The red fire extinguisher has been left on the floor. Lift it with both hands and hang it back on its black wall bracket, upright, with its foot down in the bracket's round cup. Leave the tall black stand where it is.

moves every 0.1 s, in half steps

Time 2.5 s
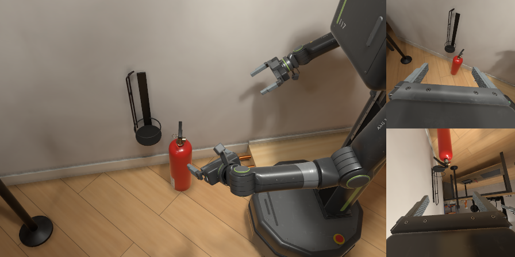C550 R567743523419555478525498403110e664663528 L509723412457554572585496553110e605684378

R501498499500500500470 L501498499500500500460
R501498499497502500500 L501498499500500500460
R500498500493506499500 L500496500501500501460
R499496501484510499500 L499494501502500504460
R497492503477514498500 L499492501502500504460
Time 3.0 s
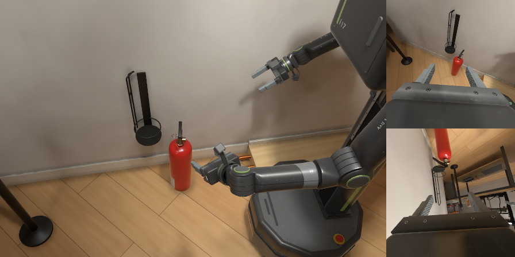C550 R567742523419554478521492403087e664663528 L509723412457553573585497553077e605684377

R496492504474518498500 L499490501504502504465
R496494504472520498500 L497488500504502504500
R494494503472518498500 L497488500502502504500
R496492504473518496500 L497490500502500504500
R496492504473518496500 L497490500503500506500
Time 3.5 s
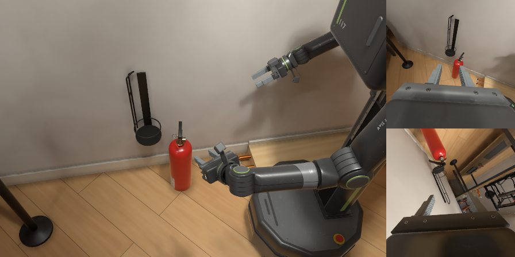C550 R565741525416550479503466406080e664663529 L507720412456550574586499552042e604684377

R496492504472518498500 L499490501503500506500
R496494504472518498500 L499488501503502506500
R496494504473520496500 L497488500504502504500
R494492503473520496500 L499490499504500504500
R496492502474518498500 L499490499503500506500
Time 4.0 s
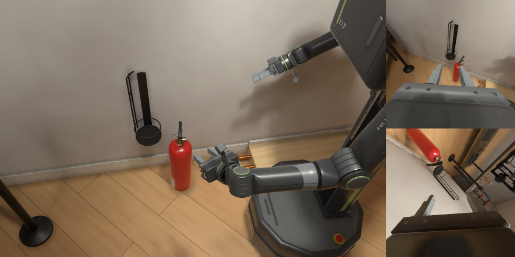C550 R563739526414548481486443419080e664663529 L506717412454545576586501551042e604684376

R497492503473518499500 L497488500
R496492504472518498500 L497488500502500504500
R496494504472518498500 L497488500503502506500
R496494504473518496500 L497490500503502506500
R496494504473520496500 L497490500503500506500
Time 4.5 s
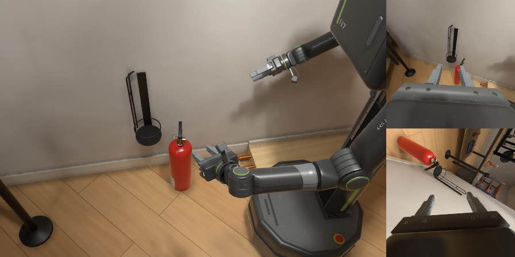C550 R562737527412545484470423443080e663663529 L505715413453542578586504550042e603684376

R496492504472520498500 L499488499504500504500
R497492503472518498500 L499488499504500504500
R496492504473518496500 L497488500503500506500
R496494504472518498500 L497490500502500504500
R496494504473516499500 L497488500502500504500
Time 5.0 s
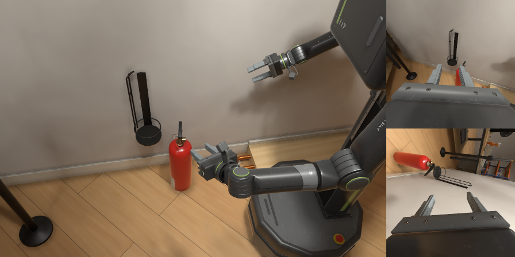C550 R560736529411543488461412473080e664663529 L504712413451538579586507550042e603684375

R496494504473516499500 L497488500503500506500
R497494506470518499500 L499488499503502506500
R497494506470518499500 L499490499503502506500
R496494504470516499500 L499490499504500504500
R496494504472516501500 L499488499504500504500
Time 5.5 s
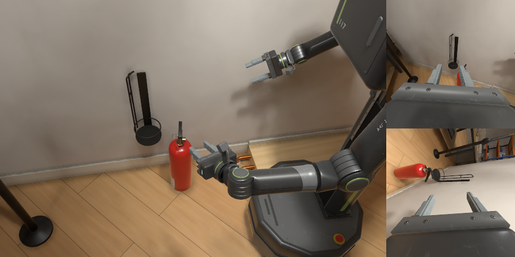C550 R559735530410541490458409501080e663664529 L503709413450533580586509550042e603684375

R497496506473516499500 L499488499502500504500
R497496506472516498500 L499488499502500504500
R494494506470518499500 L499488499503500506500
R496494504470518499500 L497488500503500506500
R497494506472516498500 L499490499503500506500
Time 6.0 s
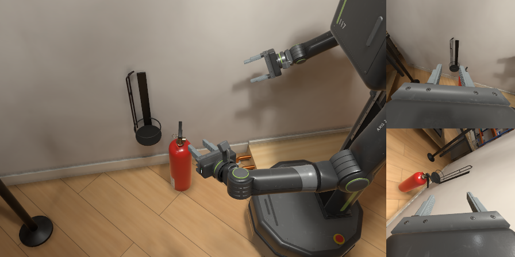C550 R557734532409540494461416536080e663664529 L502706413449529581586512550042e603683374

R497494506473516499500 L499488499503500506500
R496494504472516501500 L499488499502500504500
R494494503469516501500 L499488499503500506500
R494494506470516499500 L499488499
R494496506472516501500 L497488497503500503500
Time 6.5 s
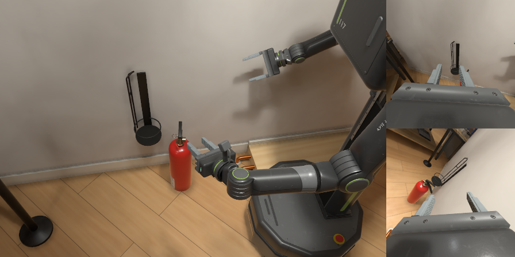C550 R556732534408539497468430564080e662664530 L501703413448525582585514550042e602683374

R496496504472516501500 L497488497503500506500
R494494503470516499500 L500490497503500506500
R492492503470516499500 L500488497503500506500
R482490502472514501500 L499488499503500506500
R470486499475512501500 L499488499503500506500
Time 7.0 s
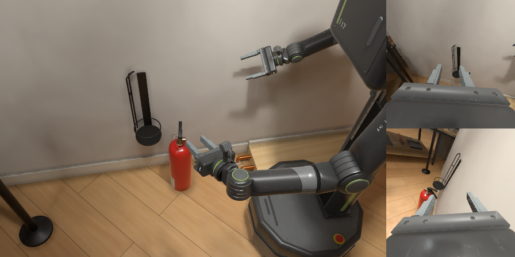C550 R552731535408539500479451584080e661665530 L500700412446520582584517551042e602683373

R449476493483506500500 L497488497
R429464485 L497488497502498504500
R419456481499496501500 L499488499503498506500
R420448479502492504500 L499488499504500504500
R443458484 L500490497503500503500
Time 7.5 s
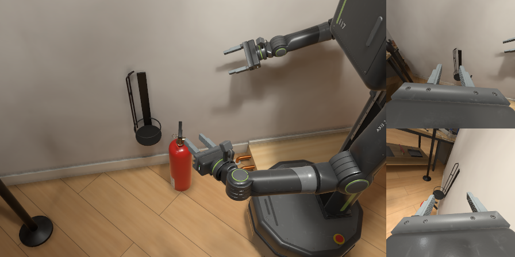C550 R532720531407537496478454586080e651670534 L499698412445516582583519552042e602683373

R477480492
hold
hold
R504498498
hold
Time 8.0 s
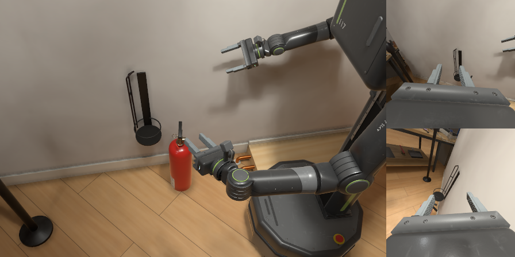C550 R531719530407537496478454586080e649670534 L499697412445516582583519552042e602683373

R494492497 L500498500
R467466488502496504500 L499492499502500504500
R441440477502494510500 L500488497503500506500
R431426473502492513500 L498488496502500504500
R436420472499492513500 L498488496502500504500
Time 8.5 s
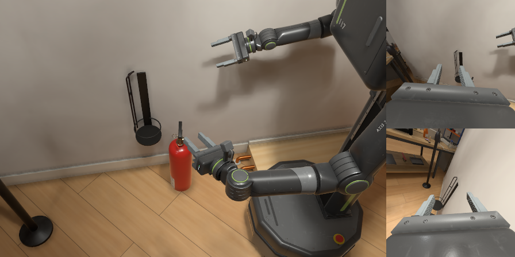C550 R520708526405532492477452585080e642672536 L498696411445513582583521552042e602683372

R444418469493494513500 L498488496503498506500
R453420469485496513500 L500488497503498506500
R464434474476498510500 L500488497503500506500
R475448477469500506500 L500488497504500504500
R483460481466500504500 L500488497504500504500
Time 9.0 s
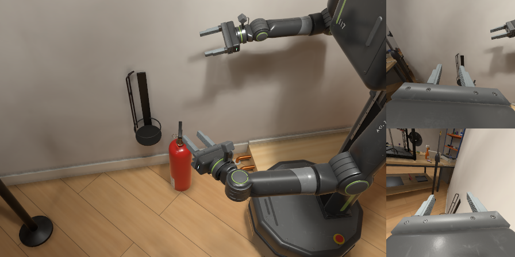C550 R507690519403521485479466592080e633674539 L497693411444508582581523554042e601683372

R485464481465500502500 L498486496503500506500
R490466482465500499500 L498486496502498504500
R490466482465500499500 L498488496502498504500
R490464482466498501500 L500488497503500506500
R491464480466498501500 L498488496503500506500
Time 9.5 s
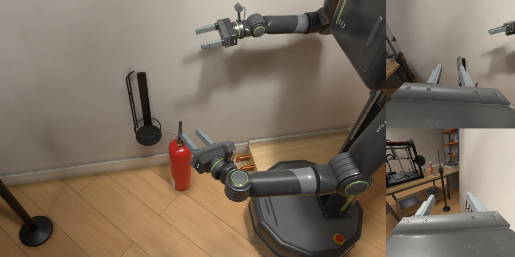C550 R503679513403513478478501598080e628675540 L497689410443503582580526555042e601683371

R490460479466498501500 L498488496503498506500
R488458478468496502500 L498488496
R493464482475496501500 L500490497503500503500
R497474489483498500500 L500492497
R498484493
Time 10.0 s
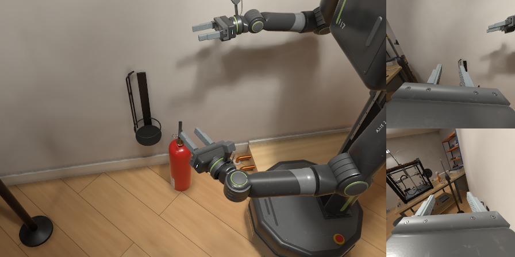C550 R500671509404507474476524594080e624675540 L496687409442500582579526556042e601683371

R501492496499498501500
hold
R503500500500500500500
hold
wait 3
R504496498 L504498498
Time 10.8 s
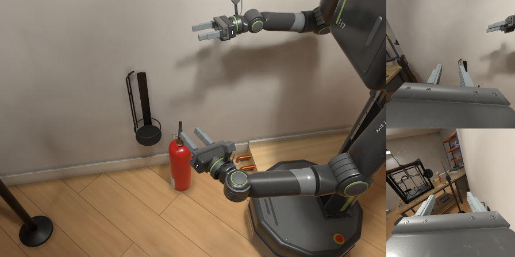C550 R500671509404507473476524594080e624675540 L496687409442500582579526556042e601683371

hold
L504498498
hold
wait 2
R501500499 L501502499
R501508499e497512497 L501508499e499510501
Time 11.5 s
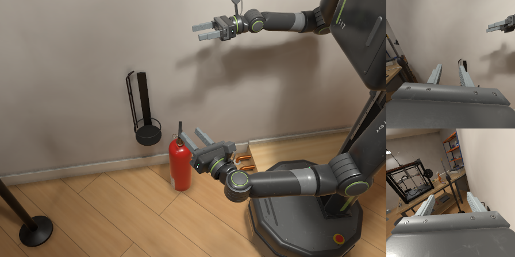C550 R501671509404507473476524594080e624675540 L496687409442500582579526556042e601683371

R504520498e499524499 L503518500e500524500
R503530500e497534500 L503530500e500534500
R501538499e497540497 L501538499e499538501
R501546499e498544493 L501546499e497540500
R501548499e500544494 L501548499e497540500
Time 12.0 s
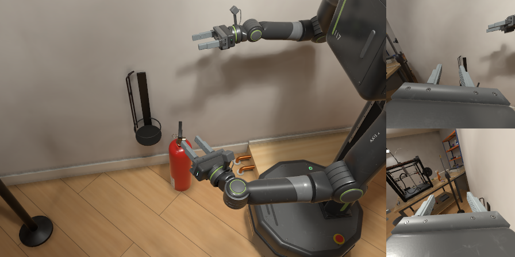C550 R501680509404507473476524594080e624684540 L496697409442500582579526556042e601691371

R503542500e498542496 L501544499e499540501
R503538500e499542499 L503538500e499540501
R503538500e497542500 L503538500e499540501
R501538499e497542497 L501540499e500540500
R501540499e497542497 L501540499e497540500
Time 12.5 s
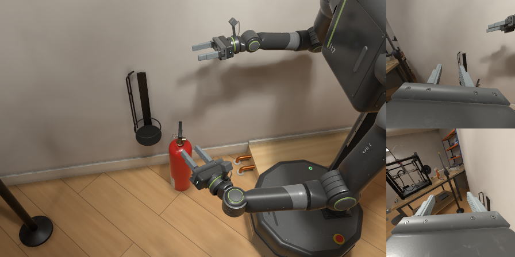C550 R501693509404507473476524594080e625696540 L496710409442500582579526556042e601703371

R501538499e499542499 L501538499e499540499
R503538500e499542499 L501538499e500540500
R503536500e497540500 L501536499e500540500
R501536499e497542500 L501538499e500540500
R501538499e497542497 L503540500e500542500
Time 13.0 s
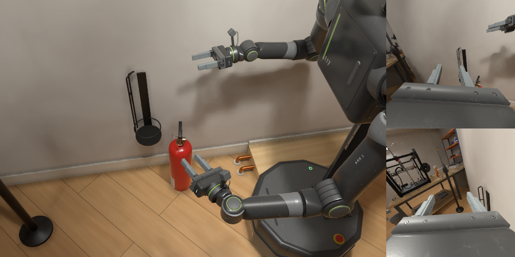C550 R501704509404507473476524594080e624707540 L496721409442500582579526556042e601714371

R501538499e499542499 L503540500e500540500
R503540500e499542499 L501540499e499540501
R503540500e499542499 L501540499e497540500
R501538499e499542499 L501538499e500540500
R501536499e497542500 L501536499e500540500
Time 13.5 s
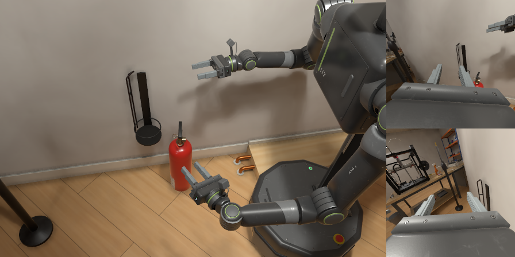C550 R501716509404507473476524594080e625718540 L496732409442500582579526556042e601725371

R501536499e497542500 L501538499e500542500
R503534500e497542503 L503534500e500542500
R501526499e496536504 L503526500e500538500
R501514499e496524502 L501514499e500524500
L501506499
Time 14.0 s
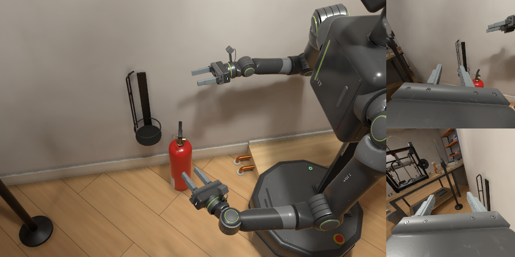C550 R501723509404507473476524594080e624728540 L496739409442500582579526556042e601735371

hold
R503500500
hold
hold
E503498
E521484
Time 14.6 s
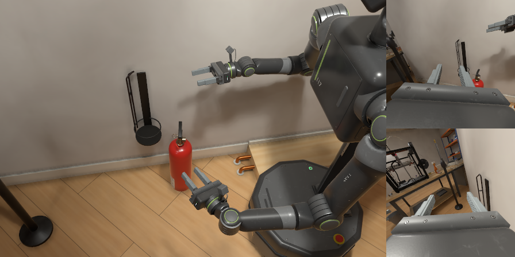C550 R501723509404507473476524594080e624728541 L496740409442500582579526556042e601735371

E551462
L501498499 E580440
E595429
E588435
E561455
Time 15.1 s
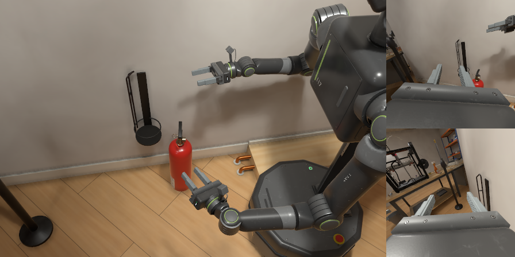C550 R501723509404507473476524594080e624728541 L496740409442500582579526556042e601735371

hold
hold
hold
hold
hold
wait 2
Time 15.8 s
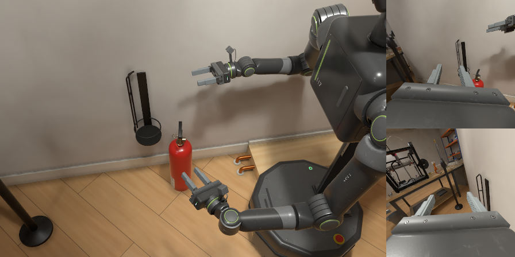C550 R501723509404507473476524594080e624728541 L496740409442500582579526556042e601735371

R502500499 L502502499
R502506499e497510499 L502506499e498508501
R502512499e497518499 L502514499e498516501
R502518499e497524499 L502520499e500522500
R502524499e497528499 L502524499e498528501
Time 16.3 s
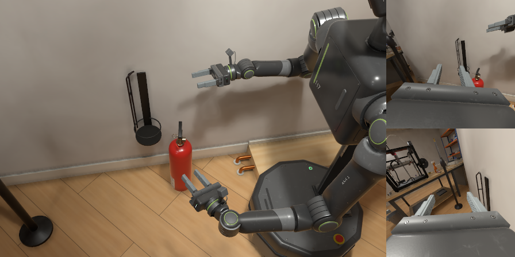C550 R501727509404507473476524594080e624731540 L496744409442500582579526556042e601738371

R502532499e497536499 L502530499e498534501
R502538499e497540499 L502538499e498540501
R502542499e499544496 L500544500e498542501
R502548499e500546494 L500548500e498542501
R502550499e499546492 L502550499e498542501
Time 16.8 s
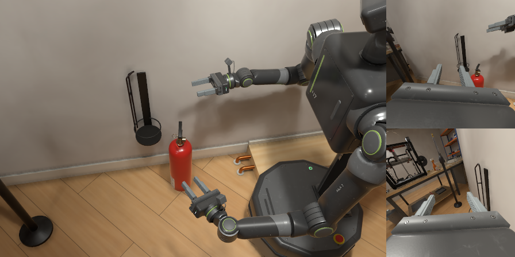C550 R501739509404507473476524594080e624742540 L496756409442500582579526556042e601749371

R502546499e498544494 L502546499e500542500
R502540499e497542499 L502540499e500542500
R500540500e497542499 L502540499e498540501
R500536500e497542499 L502538499e500540500
R502536499e497542499 L502538499e500540500
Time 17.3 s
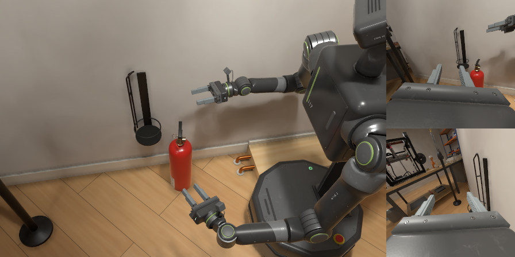C550 R501751509404507473476524594080e624753540 L496768409442500582579526556042e601760371

R502540499e499542498 L501540497e498540501
R502538499e497542499 L501538497e498540501
R502538499e497542499 L500538500e498540501
R502538499e497542499 L500538500e498540501
R502540499e499542496 L502542499e498540501
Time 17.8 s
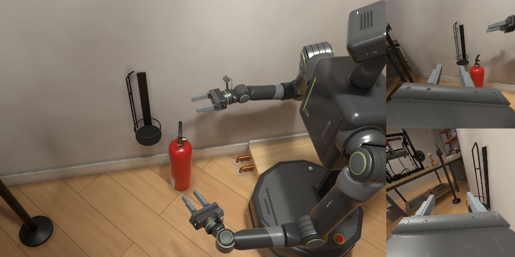C550 R501762509404507473476524594080e625765540 L496779409442500582579526556042e601772371

R502538499e497542497 L502540499e500540500
R500538500e497542499 L502538499e500540500
R500536500e497542499 L502536499e500540500
R502536499e497542499 L502538499e500540500
R502540499e499542498 L500542500e498540501
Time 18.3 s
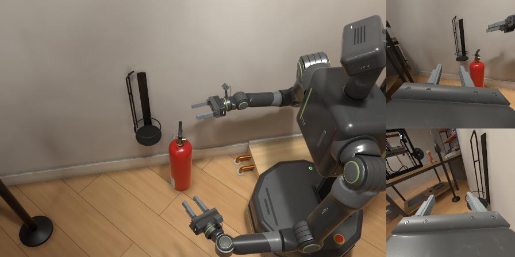C550 R501773509404507473476524594080e624776540 L496790409442500582579526556042e601783371

R502542499e499542498 L500540500e498540501
R502538499e497542499 L502538499e500540500
R502536499e497542499 L501536497e500540500
R500540500e497542499 L501540497e500540500
R500540500e497542499 L500540500e498540501
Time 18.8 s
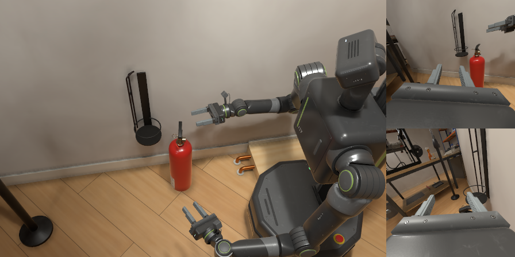C550 R501785509404507473476524594080e624787540 L496802409442500582579526556042e601794371

R502536499e497542499 L500538500e500540500
R502536499e499542498 L500538500e500540500
R502540499e499542498 L502540499e500540500
R500538500e497542499 L502538499e500540500
R500538500e497542499 L502538499e500540500
